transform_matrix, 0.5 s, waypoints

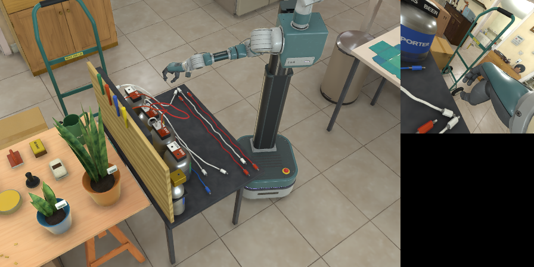R -174 -611 808, -5 -33 -94, -31 -89 33, 22, tips 15 28 124, 24 65 125, 6 65 125, -10 40 66, -22 39 60. Base. Camera 1500 -564 2334, -64 5 -77, 7 100 1
matrix: 0.948 -0.314 -0.054 -0.174 -0.314 -0.890 -0.332 -0.611 0.056 0.331 -0.942 0.808; gripper: 0.022; thumb: 0.015 0.028 0.124; index: 0.024 0.065 0.125; middle: 0.006 0.065 0.125; ring: -0.010 0.040 0.066; little: -0.022 0.039 0.060
base: 0.000 0.000 0.000

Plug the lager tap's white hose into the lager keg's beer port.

matrix: 0.957 -0.278 -0.082 -0.167 -0.276 -0.961 0.026 -0.571 -0.086 -0.002 -0.996 0.739; thumb: 0.015 0.030 0.124; index: 0.024 0.064 0.125; middle: 0.006 0.064 0.125; ring: -0.010 0.041 0.066; little: -0.021 0.039 0.060
